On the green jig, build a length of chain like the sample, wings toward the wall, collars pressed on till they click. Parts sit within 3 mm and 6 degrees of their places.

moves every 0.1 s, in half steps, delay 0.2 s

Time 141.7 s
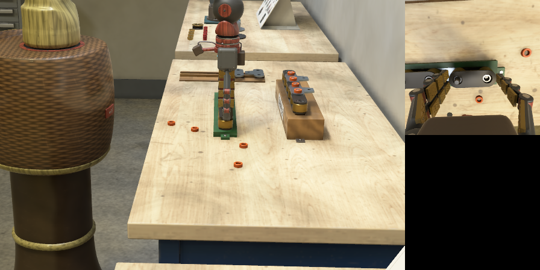C520 R520640694500600500497500400100e466481708

hold
R497500500500500500510
hold
hold
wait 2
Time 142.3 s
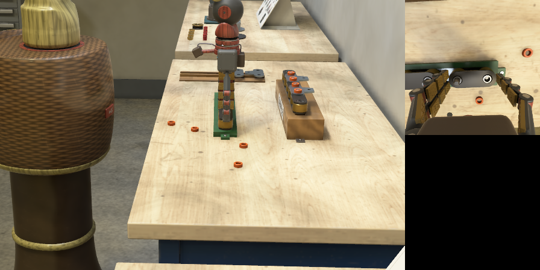C520 R520641694500600500497500400100e466482708

hold
R496494499500500500504
R496476499500498500500
R497450500500496500500
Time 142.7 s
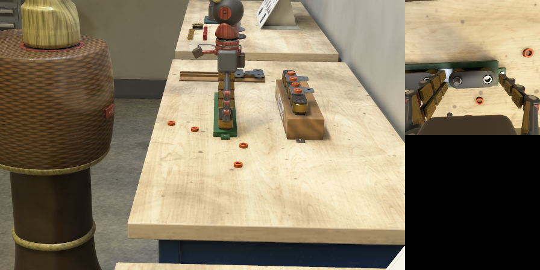C520 R520641694500600500497500400110e467482708

R503434528500480500500
R508438568500460500500
R509458600500444500500
R512478612500438500500
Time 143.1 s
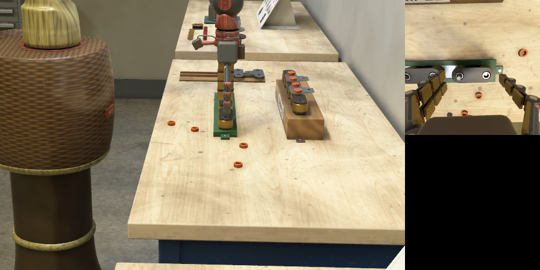C520 R520634695500600500503500400111e462477710

R512490612501438501500
R512496606501438501500
R509496600503438500500
R509496598501436499500
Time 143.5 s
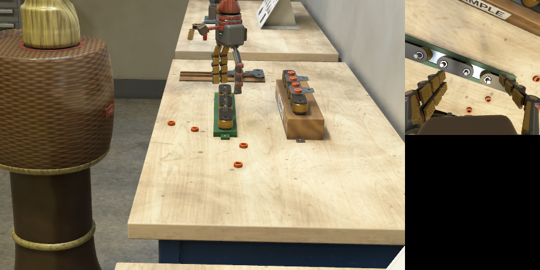C520 R523628717500600499542499409111e461474721

R508496596501438499500
R508498596503438500500
R511498593503438500500
R511498591503438500500
